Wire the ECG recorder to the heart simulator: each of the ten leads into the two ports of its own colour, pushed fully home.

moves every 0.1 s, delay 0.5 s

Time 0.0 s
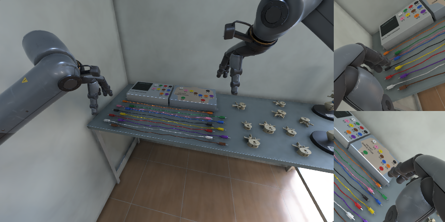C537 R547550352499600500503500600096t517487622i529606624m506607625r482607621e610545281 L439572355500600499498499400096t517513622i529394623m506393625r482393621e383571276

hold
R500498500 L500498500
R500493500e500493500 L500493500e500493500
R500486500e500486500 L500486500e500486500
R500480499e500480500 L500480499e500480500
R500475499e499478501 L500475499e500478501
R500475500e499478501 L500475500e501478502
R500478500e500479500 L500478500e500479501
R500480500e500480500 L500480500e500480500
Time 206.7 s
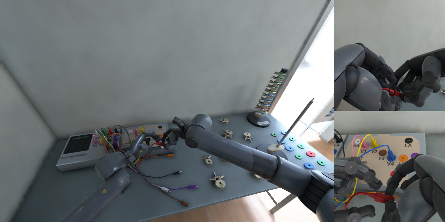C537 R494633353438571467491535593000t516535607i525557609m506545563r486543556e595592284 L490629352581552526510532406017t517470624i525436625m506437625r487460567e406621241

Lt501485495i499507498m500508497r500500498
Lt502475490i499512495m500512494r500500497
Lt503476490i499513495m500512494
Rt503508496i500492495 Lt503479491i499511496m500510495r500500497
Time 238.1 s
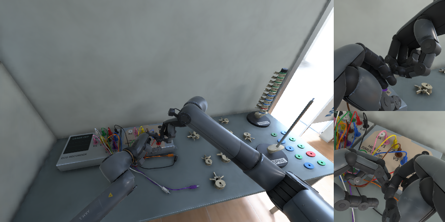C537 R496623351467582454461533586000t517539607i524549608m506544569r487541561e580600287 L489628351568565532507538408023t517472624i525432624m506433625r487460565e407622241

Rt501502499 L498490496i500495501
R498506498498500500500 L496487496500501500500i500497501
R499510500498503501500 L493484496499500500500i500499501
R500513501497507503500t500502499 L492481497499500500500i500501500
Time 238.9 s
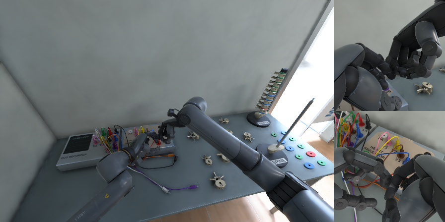C537 R495623351466582454461532586000t517538607i524549607m506544569r487541561e580601287 L487626350568567531507536407027t517472624i526425626m506434625r487460566e403619241

R502508502498514506500i500499500
R502508502498513505500
R501509502498509504500
R500507502499506503500t501502500
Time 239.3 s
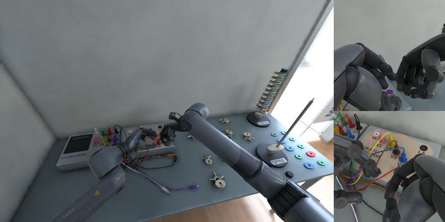C537 R494628352453577457473534590000t516539607i524550608m506544569r487541561e581606282 L483619349567568530508534406024t517472624i526429626m506434625r487460566e399616242

hold
R500501500
R500500500
hold
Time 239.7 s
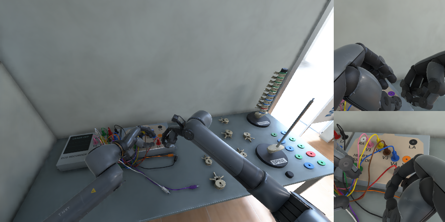C537 R495632353439571465489536593000t516539607i524550608m506544569r487541561e582610277 L482618349567568530508534406023t517472624i525433625m506434625r487460566e398615242

R503501499501500499500t500500502i500501502
R510503496502499496500t499485512i501516513m500500502r500499502 L499499499
R515504494503498492500t498461517i503542518m500500504r500499504 L498499499i500501500
R516505493505497488500t501454511i505550510m500500505r500499505 L497498499
R515505493507497484500t502464501 L496498499
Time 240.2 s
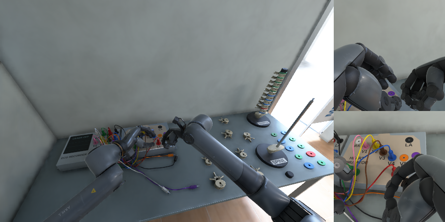C537 R494633353437570467491536593000t517539607i524550608m506544569r487541561e582611276 L482618349567568530508534406023t517472624i525433625m506434625r487460566e398615242

R512505494507497483500t502482497i502515497 L495497498
R510505494507497483500 L495497498
R510505495507496483500i500501500 L496497499
R510505495507496484500 L497498499
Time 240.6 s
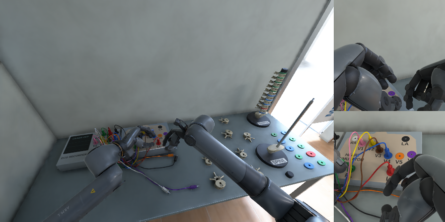C537 R499634352444576469492533594032t515514624i527581627m506544572r487540564e585610274 L481618349567568530508534406022t517472624i525433625m506434625r487460566e397615242

R509507494507496484500 L496498499
R510509494507497483500 L496498499
R511512494507497483500 L496498498
R511516494506497486500 L496498499
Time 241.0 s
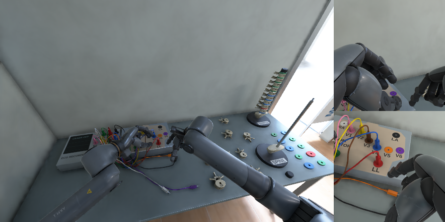C537 R506637349469592477495523597071t517487622i529605624m506544575r487540567e588607276 L479616348567568530508534406022t517472624i525434625m506434625r487460566e396614241

R510519495504498491500 L497498499
R508518497
R504510498
R501503499500500500500 L500500500
